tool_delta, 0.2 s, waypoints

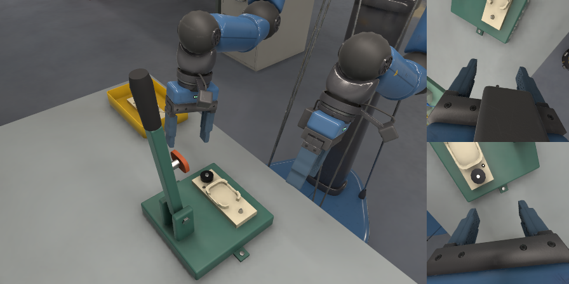R -53 466 543, -13 98 -17, -89 -19 -41, 70. L 168 446 418, -31 91 -27, 55 40 73, 72. Base. Camera 590, 0 66 75, 100 -1 0

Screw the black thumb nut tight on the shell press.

R464513485488506508500 L500500500500500500501 B500500500
